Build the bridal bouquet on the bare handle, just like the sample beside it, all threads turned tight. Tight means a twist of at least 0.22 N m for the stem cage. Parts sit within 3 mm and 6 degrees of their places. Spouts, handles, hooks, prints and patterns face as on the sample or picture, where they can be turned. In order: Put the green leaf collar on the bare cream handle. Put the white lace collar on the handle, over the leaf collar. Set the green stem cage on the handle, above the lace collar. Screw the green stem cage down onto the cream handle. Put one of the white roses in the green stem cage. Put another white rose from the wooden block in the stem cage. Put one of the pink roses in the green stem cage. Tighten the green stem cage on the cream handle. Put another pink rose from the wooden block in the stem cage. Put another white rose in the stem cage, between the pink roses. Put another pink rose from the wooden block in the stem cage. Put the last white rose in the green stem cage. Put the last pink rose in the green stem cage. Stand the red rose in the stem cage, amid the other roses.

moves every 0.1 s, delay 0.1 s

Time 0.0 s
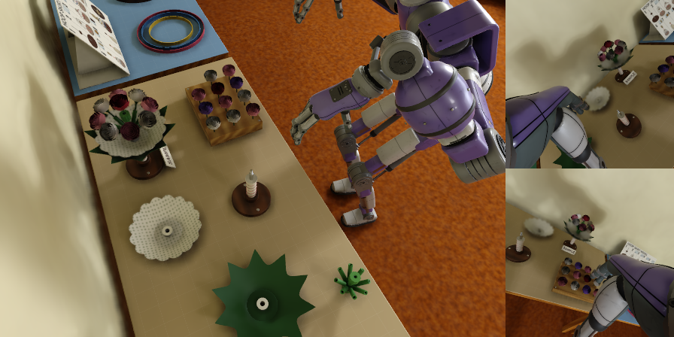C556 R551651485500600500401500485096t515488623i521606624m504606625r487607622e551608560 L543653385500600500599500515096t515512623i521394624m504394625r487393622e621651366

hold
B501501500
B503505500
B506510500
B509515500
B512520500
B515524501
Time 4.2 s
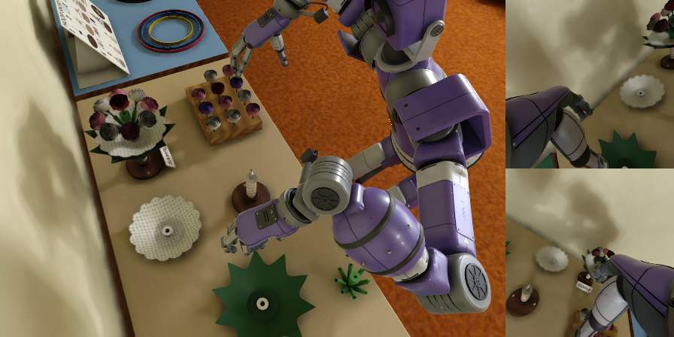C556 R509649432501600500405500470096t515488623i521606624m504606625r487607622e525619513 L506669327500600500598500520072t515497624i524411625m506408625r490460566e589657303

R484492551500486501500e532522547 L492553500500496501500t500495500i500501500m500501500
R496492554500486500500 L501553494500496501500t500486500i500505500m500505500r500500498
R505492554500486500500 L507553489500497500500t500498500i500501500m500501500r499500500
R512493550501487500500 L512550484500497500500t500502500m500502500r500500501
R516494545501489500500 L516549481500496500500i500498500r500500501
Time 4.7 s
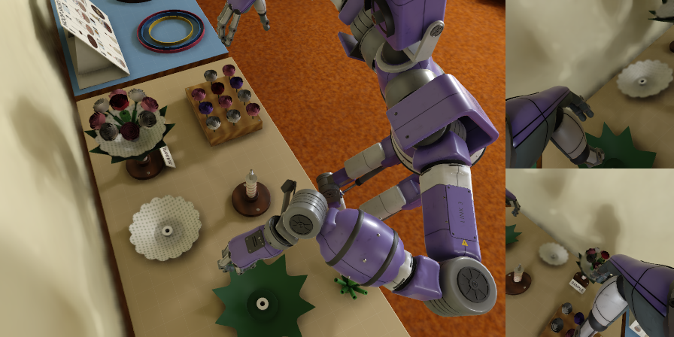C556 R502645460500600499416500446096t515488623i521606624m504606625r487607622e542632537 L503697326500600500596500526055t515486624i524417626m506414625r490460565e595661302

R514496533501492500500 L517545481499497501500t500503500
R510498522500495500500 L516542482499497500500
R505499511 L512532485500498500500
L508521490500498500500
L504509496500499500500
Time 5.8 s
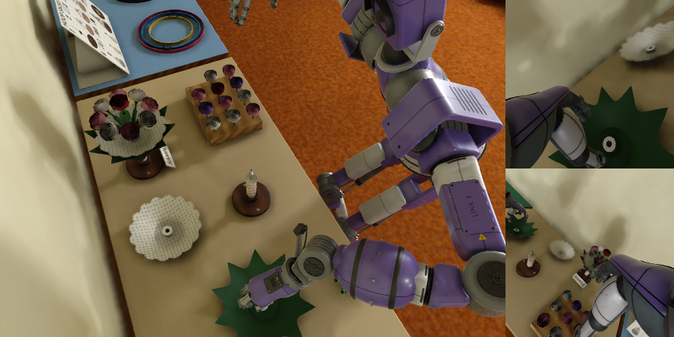C556 R508643476500600499423500436096t515488623i521606624m504606625r487607622e555638545 L513723316500600500595500532061t515491624i524415626m506415625r490460566e605654302

L499523499t500496500i500505500m500505500
L499529499t500496500i500505500m500505500
L499528500t500496500i500505500m500505500
L499526501t500496500i500505500m500505500
L499520500t500496500i500505500m500505500
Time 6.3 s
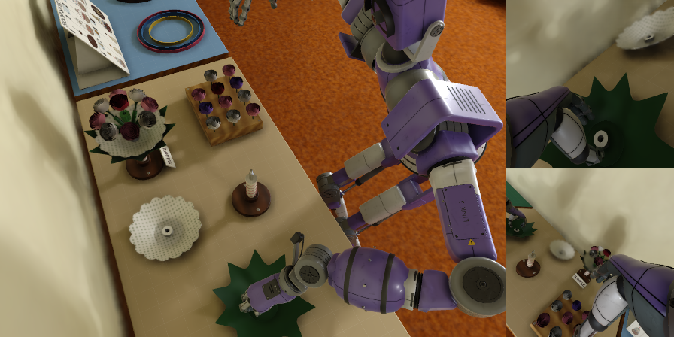C556 R508643476500600500423500436096t515488623i521606624m504606625r487607622e555638545 L512735315500600500595500532046t515484624i524423626m506423625r490460566e603661302

L500514499t500496500i500506500m500505500
L501508500t500496500i500506500m500505500
Lt500496500i500506500m500505500
Lt500496500i500506500m500505500
Lt500495500i500506500m500505500
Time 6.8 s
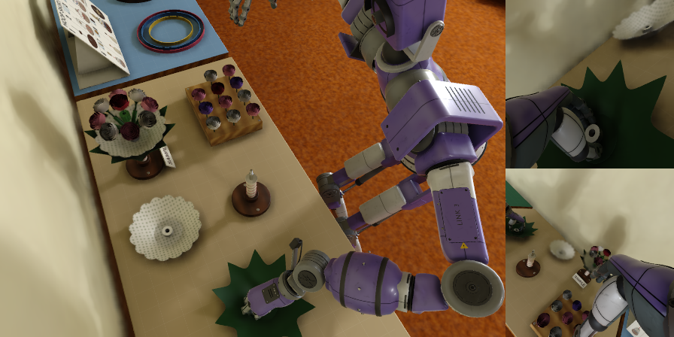C556 R508643476500600500423500436096t515488623i521606624m504606625r487607622e555638545 L512741315500600500595500532032t515478624i524432626m506431625r490460566e603666303

Lt500495500i500506500m500505500
Lt500495500m500505500
L499500499t499500500i500501500m500505500
L499500499t500494499i499505499m500502499
Lt501483496i499509497m500506497r500500498
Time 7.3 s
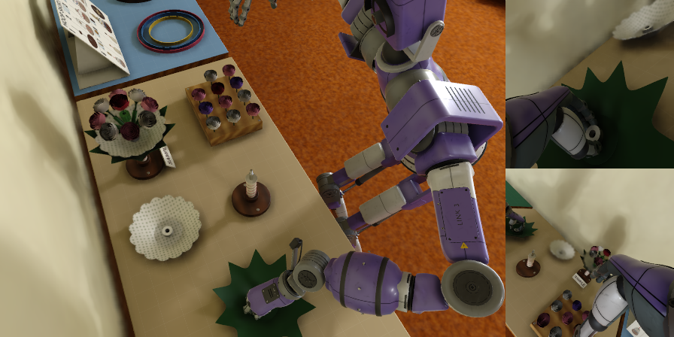C556 R508643476500600500423500436096t515488623i521606624m504606625r487607622e555638545 L512741315500600500595500532024t515476625i524437626m506438626r490460566e603666303

Lt502474492i498513496m499509495r500500497
Lr500500497
Lt503475492i497514495m499511495r500500497
L500494501500501500500r500500497
L500484501500502500500t504475492i498515495r500500497
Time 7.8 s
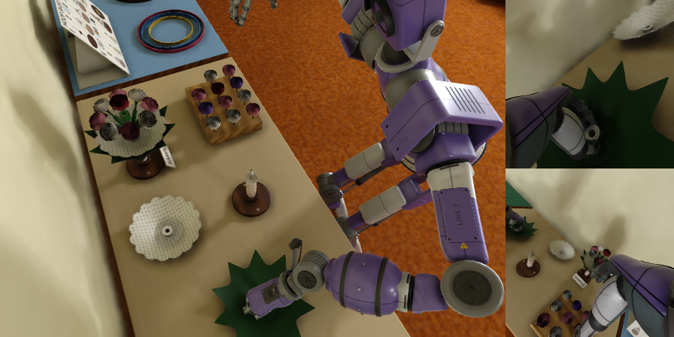C556 R508643476500600500423500436096t515488623i521606624m504606625r487607622e555638545 L512741315500600500595500532020t514473624i524438626m506438625r490460562e603665303

L497473506500505500500t504474492i498515495r500500497
L493464517500509500500t504474491r500499497
L488462528500512500500t503473491i497515495r500499497
L484465537500514500500i497516494m500511495e487506501
L482468542501515500500e480513503
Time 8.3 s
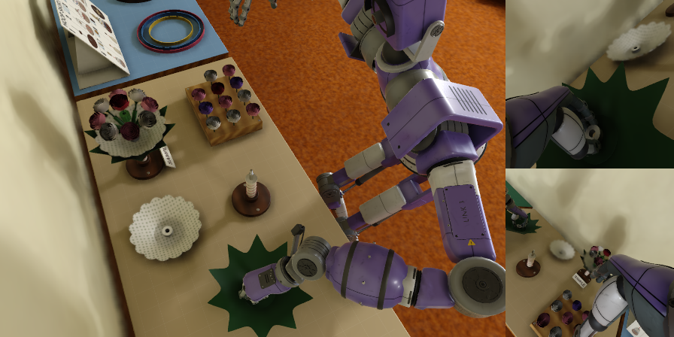C556 R508643476500600500423500436096t515488623i521606624m504606625r487607622e555638545 L509727322500600499598500520020t515473624i524438626m506438625r490459558e602661302

L482468543501515500500r500499499e475517505
L483469545500516500500e471519507
L486471545500515500500
L490473547500515500500
L495475549500516500500t504473490r500499500
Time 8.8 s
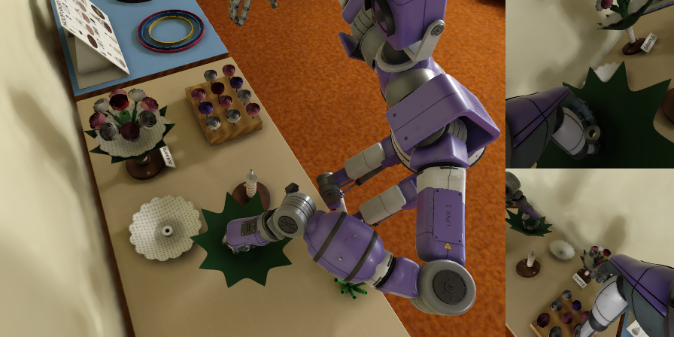C556 R508643476500600500423500436096t515488623i521606624m504606625r487607622e555638546 L500710346500600500600500492020t514474625i525438626m506438625r490458556e589670305

L499476551501516500500
L503478552501516500500
L507481551500515500500
L510483552500515499500
L510487550500515499500e468503517
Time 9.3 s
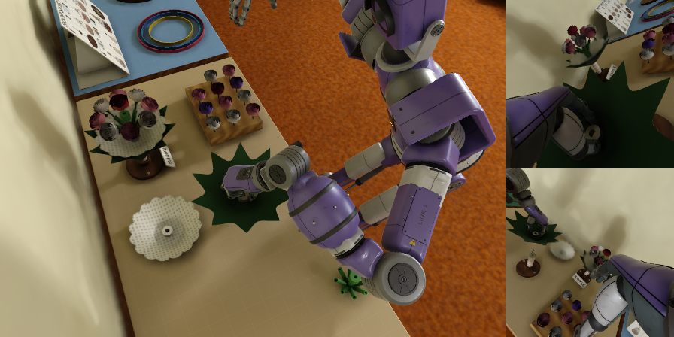C556 R508643476500600500423500436096t515488623i521606624m504606625r487607622e555638546 L500697373500600500593500463020t515473624i525438626m507438625r490457556e571675313

L510495546501514500500
L508504534501511500500
L503513517500507500500t505473491
L501515505500504500500
hold
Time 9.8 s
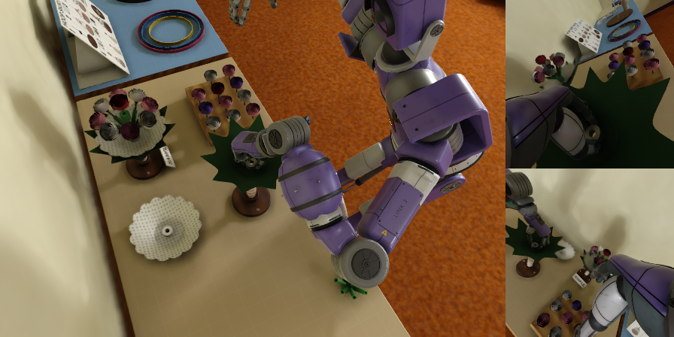C556 R508643476500600500423500436096t515488623i521606624m504606625r487607622e555638545 L504697394500600500582500443020t515473624i525438626m507438625r490457556e559679321

L500502499501500500500
hold
hold
L499505499501501500500
L499510498502502499500
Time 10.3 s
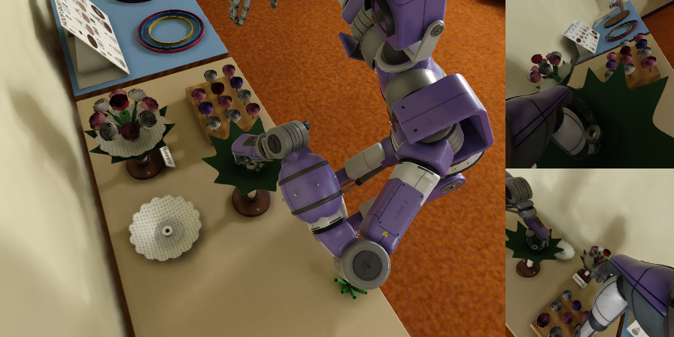C556 R508643476500600500423500436096t515488623i521606624m504606625r487607622e555638545 L504699394500600500582500442020t516474624i525438626m507439625r490457556e560680320

L499515498
L500518500501500500500
L500518501
L500517500
L500514499
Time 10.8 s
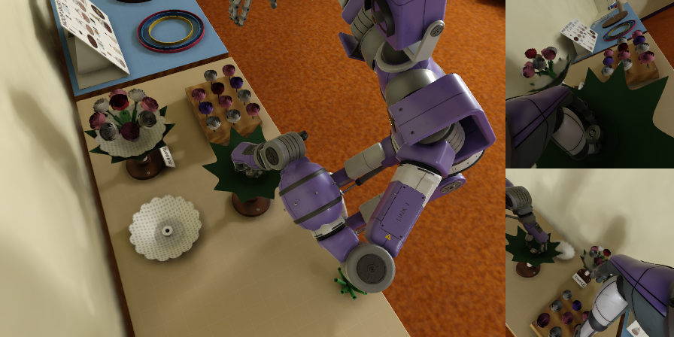C556 R508643476500600499423500436096t515488623i521606624m504606625r487607622e555638545 L504707393501600503581501441020t516474624i525438626m507439625r490457556e564683320

L500509500
L500505500
hold
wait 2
L500499500t502486496i498509497m500505498
L500498500t499500500i500501500m500501500
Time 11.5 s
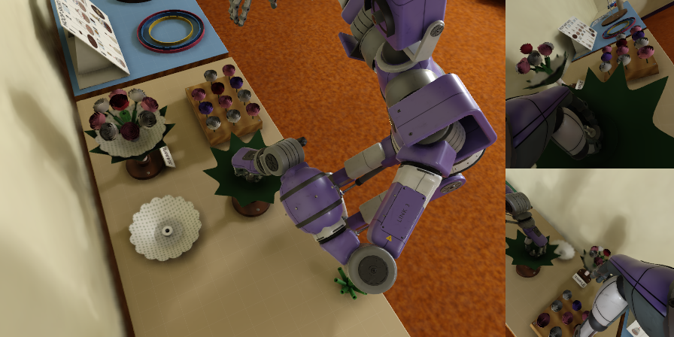C556 R508643476500600500423500436096t515488623i521606624m504606625r487607622e555638545 L504711393501600503581501441020t516474624i525438626m507439625r490457556e566685320

L500497500t500501500i500499500m500499500
L500496500t500501500i500498500m500498500
L500489500t500501500i500498500m500498500
L499480500t500502500i500497500m500497500
L497470499t500507500i499490500m500491500r500502504
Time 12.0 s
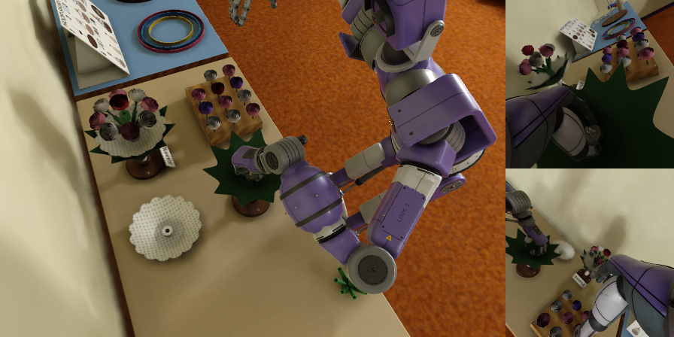C556 R508643476500600500423500436096t515488623i521606624m504606625r487607622e555638545 L504709393501600503581501441025t516476625i525435626m507436625r490457556e565684320

L492462496t500511500i499486499m500486500r500501505
L481462491t500513500i499484499m500484500r500501505
L470465486t500508500r500501505
L464469483i500495500r500501505
L461472482499500500500r500501504
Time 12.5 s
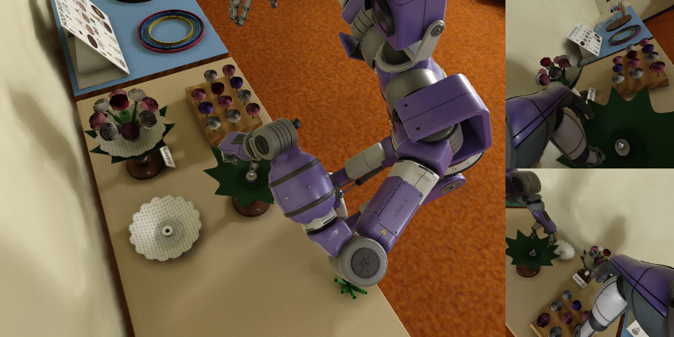C556 R508643476500600500423500436096t515488623i521606624m504606625r487607622e555638545 L494689389501600503581501441057t515490625i524417625m507418625r490459563e554674322

L458479481
L456488480499500501500
L458506480
L460521481t500499500e491500509
L466534484499500501500
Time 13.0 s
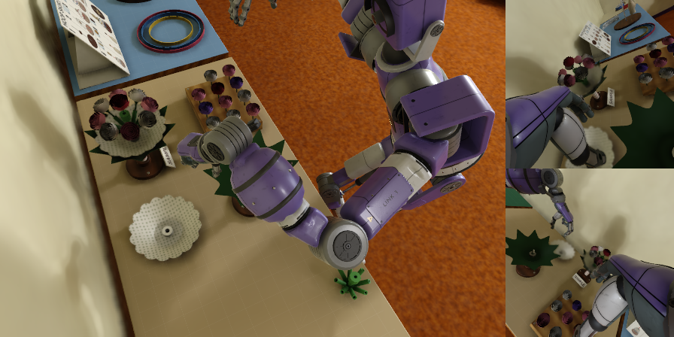C556 R508643476500600500423500436096t515488623i521606624m504606625r487607622e555638545 L474682379501600502581500441058t515490625i524417625m507417625r490460566e546669327

L471542486
L474546488
L475546488
L476545489499500501500
L476546489
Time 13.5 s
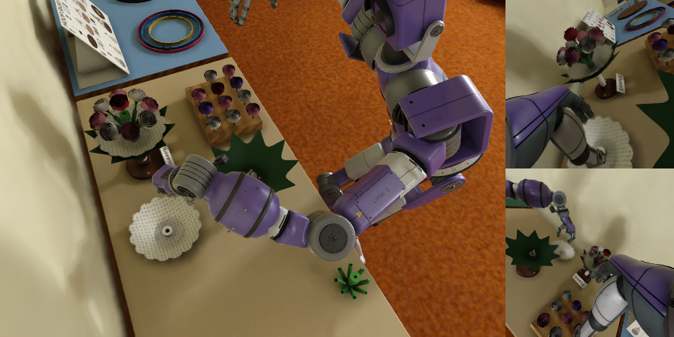C556 R508643476500600500423500436096t515488623i521606624m504606625r487607622e555638545 L457705371501600501580500440058t515490625i524417625m507417625r490460566e542676335

L477544489
L479539490
L484530493
L490520495
L496510497499499501500
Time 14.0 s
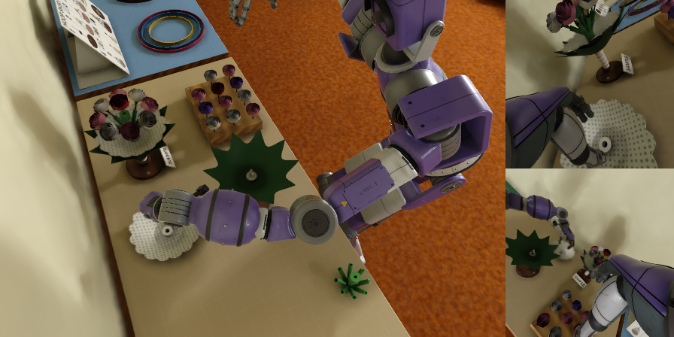C556 R508643476500600500423500436096t515488623i521606624m504606625r487607622e554638545 L447724366501600501580500440057t515490625i524417625m507417625r490460566e537678344

hold
L500501500
hold
L500502500t500498500i500503500m500503500
L499509501t500495500i500505500m500505500
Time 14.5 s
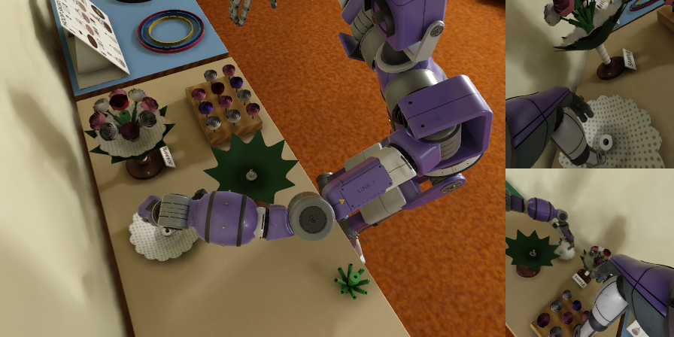C556 R508643476500600500423500436096t515488623i521606624m504606625r487607622e555638545 L445726365500600500581500441057t515490625i524417625m507417625r490460566e537678346

L498518501i500505500
L498525501t500496500i500505500m500505500
L499528501t500496500i500505500m500505500
L499524501t499496500i500505500m500505500
L500518500t499496500i500506500m500505500
